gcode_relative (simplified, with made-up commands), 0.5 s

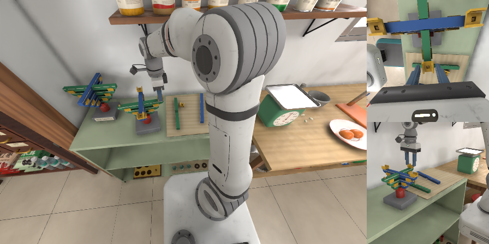R 500 207 206, 1 0 -100, 99 14 1, 39. Base. Camera -1 142 610, 62 -7 -78, -11 -99 0

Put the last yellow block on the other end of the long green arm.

G91 G1 X5.8 Y-46.1 Z7.5 A0.1 B0.0 C-8.3 S42.1
